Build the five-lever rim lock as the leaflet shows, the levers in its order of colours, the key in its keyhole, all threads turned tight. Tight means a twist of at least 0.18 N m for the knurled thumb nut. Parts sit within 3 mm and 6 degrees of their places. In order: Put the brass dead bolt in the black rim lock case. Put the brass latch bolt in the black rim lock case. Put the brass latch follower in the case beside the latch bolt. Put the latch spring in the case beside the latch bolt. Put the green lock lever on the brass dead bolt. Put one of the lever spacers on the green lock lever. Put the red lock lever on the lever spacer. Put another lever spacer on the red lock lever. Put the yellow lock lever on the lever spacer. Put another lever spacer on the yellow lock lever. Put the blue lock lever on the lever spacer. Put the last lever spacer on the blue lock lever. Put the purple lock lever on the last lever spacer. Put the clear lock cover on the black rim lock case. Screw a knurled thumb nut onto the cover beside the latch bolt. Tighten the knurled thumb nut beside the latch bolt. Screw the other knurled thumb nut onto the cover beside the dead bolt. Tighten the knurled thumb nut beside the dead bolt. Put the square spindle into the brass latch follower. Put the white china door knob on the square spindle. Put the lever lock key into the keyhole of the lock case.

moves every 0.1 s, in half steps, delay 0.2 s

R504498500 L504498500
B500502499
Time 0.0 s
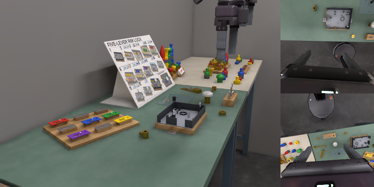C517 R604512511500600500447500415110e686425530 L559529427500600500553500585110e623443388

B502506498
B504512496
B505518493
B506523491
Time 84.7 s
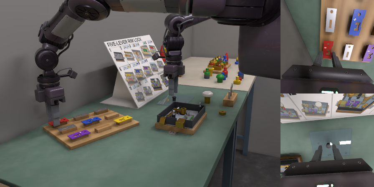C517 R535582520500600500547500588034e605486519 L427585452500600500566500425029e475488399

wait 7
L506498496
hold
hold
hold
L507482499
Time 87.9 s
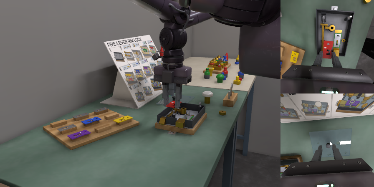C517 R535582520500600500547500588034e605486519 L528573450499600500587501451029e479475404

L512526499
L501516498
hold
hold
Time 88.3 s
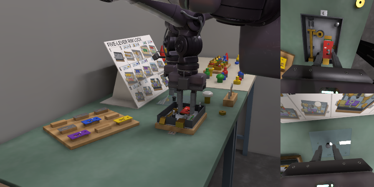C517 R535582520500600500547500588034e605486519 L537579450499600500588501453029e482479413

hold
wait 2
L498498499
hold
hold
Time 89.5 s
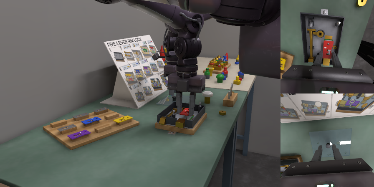C517 R535582520500600500547500588034e605486519 L536579450499600500588501453029e482479413

L501510498
L501510498
L503510499
L503510499
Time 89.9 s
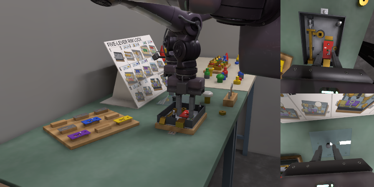C517 R535582520500600500547500588034e605486519 L536582451500600500588500453029e481481413

L501510498
hold
hold
hold
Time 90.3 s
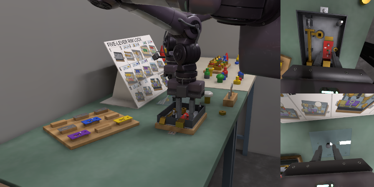C517 R535582520500600500547500588034e605486519 L536584451500600500588500453029e482483413

hold
L501500498500500500510
L501500498500500500506
hold
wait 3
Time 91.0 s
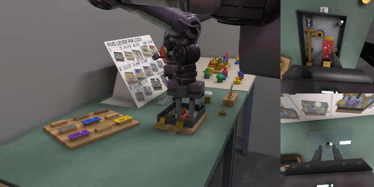C517 R535582520500600500547500588034e605486519 L536584451500600500588500453030e481483413

L503494499
L503476499
L498462499
L490456502
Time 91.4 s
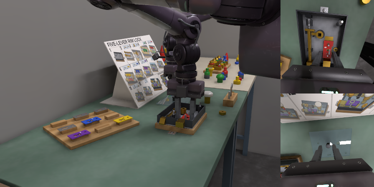C517 R535582520500600500547500588034e605486519 L536583451500600500588500453035e481483413

L473458509500502500500e498472479
L446466522500506500500e491472466
L420476529500510500500e486482457
L404484534500512500500e489488461
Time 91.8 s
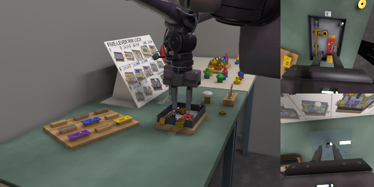C517 R535582520500600500547500588034e605486519 L531574452500600500587500452035e480477409

L395488538499514502500
L392492539499516502500
L395496538502516501500
L395498538502518501500
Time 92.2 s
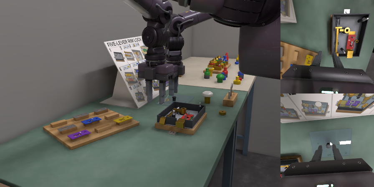C517 R535582520500600500547500588034e605486519 L509571461500600500582500443035e478474401

L395502538499518502500e506498519
L394506540499516502500e510498532
L396510541502516501500e510508537
L400514537502514501500e513516545
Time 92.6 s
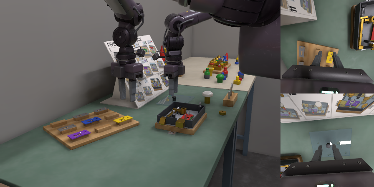C517 R535582520500600500547500588034e605486519 L485571469500600500574499433035e478474400

L409518532501512503500e516520551
L429522529501508503500e516532548
L452528518501506503500e511542539
L478530507
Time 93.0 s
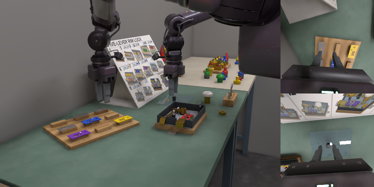C517 R535582520500600500547500588034e605486519 L464575478500600500567500426035e480476409

L497522501
L504510497500500500500
hold
L503498499
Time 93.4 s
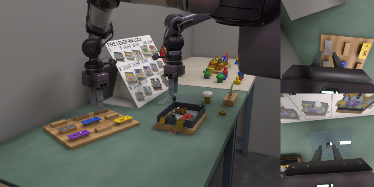C517 R535582520500600500547500588034e605486519 L459581480500600500566500425035e482482413

hold
L503502499
L504510497
L504516497
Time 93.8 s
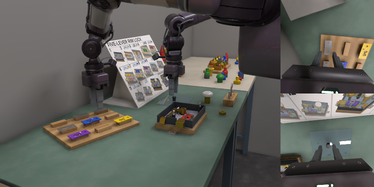C517 R535582520500600500547500588034e605486519 L459581480500600500566500425035e482482413

L504518497
L501514498
hold
hold
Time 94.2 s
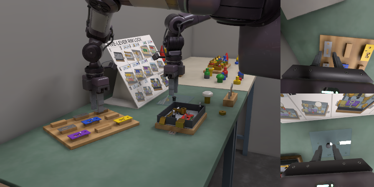C517 R535582520500600500547500588034e605486519 L459585479500600500566500425035e482484414

L504498497500500500465
hold
hold
hold
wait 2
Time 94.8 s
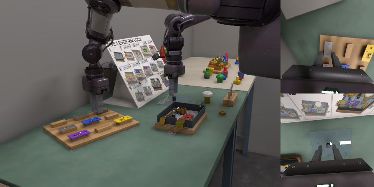C517 R535582520500600500547500588034e605486519 L459585480500600500566500425023e482485414

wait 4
L504498497
hold
L504498497
hold
hold
L506480496
L514464494502498501500
L540456484502496501500
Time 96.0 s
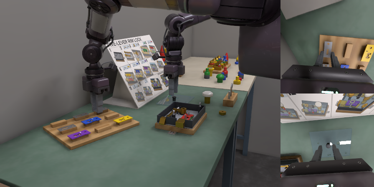C517 R535582520500600500547500588034e605486519 L459585479500600500566500425023e482485414

L568458472498492499500
L592464464498488499500
L609472459500486500500e488486462
L615478456501484498500e491488469
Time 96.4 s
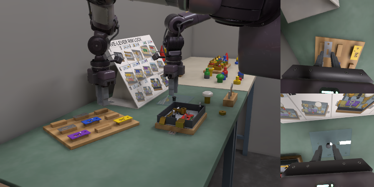C517 R535582520500600500547500588034e605486519 L467577476499600500568501427023e479479407

L617482456499484497500e496492482
L617488456498484499500e498502495
L617492456498482499500e503490504
L618496455498482499500e508480515
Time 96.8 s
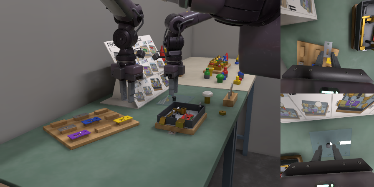C517 R535582520500600500547500588034e605486519 L491572467500600501576501435023e477476399

L617498456500484500500e512488529
L614504457500486500500e512504538
L606512460499486497500e512512542
L583520469499490497500
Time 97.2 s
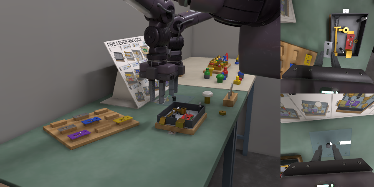C517 R535582520500600500547500588034e605486519 L517571458499600501584501446023e478474401

L558526478500494500500
L531530487500496500500
L512528495
L503516499
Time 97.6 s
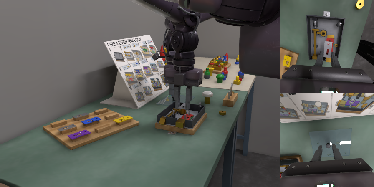C517 R535582520500600500547500588034e605486519 L535575451499600500588501452023e481477411

L501504498
hold
hold
hold
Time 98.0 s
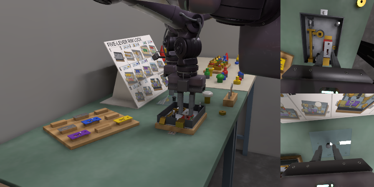C517 R535582520500600500547500588034e605486519 L536579450500600500588500453023e482480413

L500504500
L500508500501500498500
L501510498
L501510498
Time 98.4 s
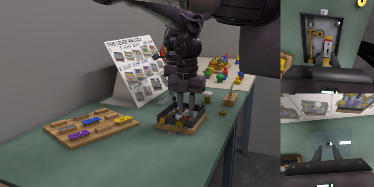C517 R535582520500600500547500588034e605486519 L536580450500600500588500453023e482480413

L501512498
L503510499
hold
hold
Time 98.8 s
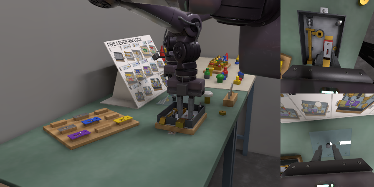C517 R535582520500600500547500588034e605486519 L536583450501600501588500453023e481482412

hold
L501500498500500500510
L501500498500500500504
hold
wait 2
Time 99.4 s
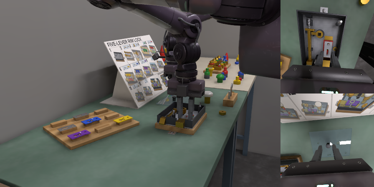C517 R535582520500600500547500588034e605486519 L536583450501600501588500453026e481482413

hold
L503490499
L503476499
L496464498
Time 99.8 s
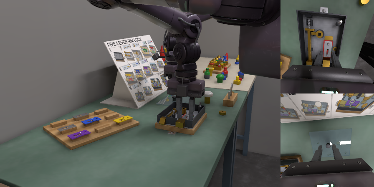C517 R535582520500600500547500588034e605486519 L536583450501600500588500453027e481482413

L485456499500504500500e496468478
L462458501500508500500
L433468504500512500500
L411478504499516502515
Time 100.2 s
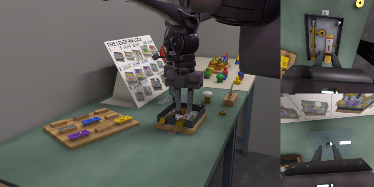C517 R535582520500600500547500588034e605486519 L534575450501600501587500451027e481478410

L397486503499520502500
L393494503500522500500
L394500504500522500500e493496456
L396506505499522502500
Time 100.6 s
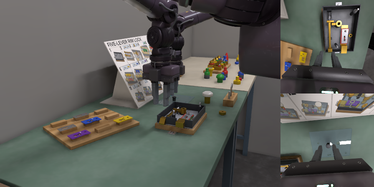C517 R535582520500600500547500588034e605486519 L513571452500600500580500440027e476474396

L398512506499520502500
L410522505499518502500
L431530503501514503500
L456532502501508503500
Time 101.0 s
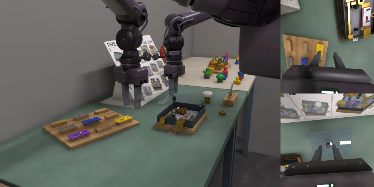C517 R535582520500600500547500588034e605486519 L490573453501600499570499428042e475475387

L482528500
L498520499
hold
hold
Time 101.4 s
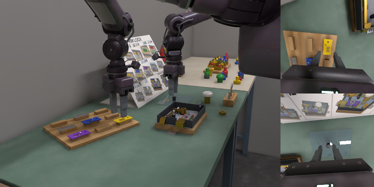C517 R535582520500600500547500588034e605486519 L481580453500600499566500425042e474478387

hold
hold
hold
L502498501
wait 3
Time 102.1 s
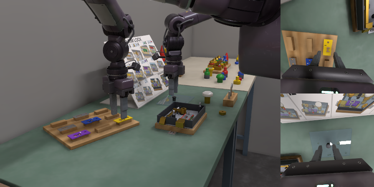C517 R535582520500600500547500588034e605486519 L481581454499600500566500425042e474478387

L503510499501502498500
L503520499
L503520499
L503516499
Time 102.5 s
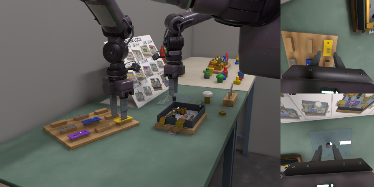C517 R535582520500600500547500588034e605486519 L481582454500600500565500424042e474479387

L503508499
hold
hold
L503498499500500500460
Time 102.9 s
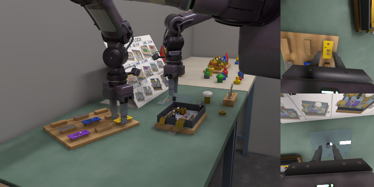C517 R535582520500600500547500588034e605486519 L481585454500600500565500424042e474481388

L503498499500500500460
L503498499500500500460
hold
hold
L503498499500500500467
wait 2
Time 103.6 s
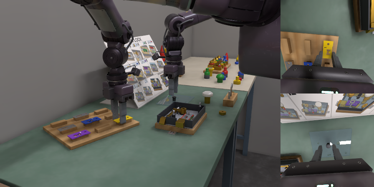C517 R535582520500600500547500588034e605486519 L481585454501600500565500424029e474481388

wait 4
L505480498e503486504
L513462497500498500500
L542450497500492500500
L574450495499486502500
L599458495499482502500
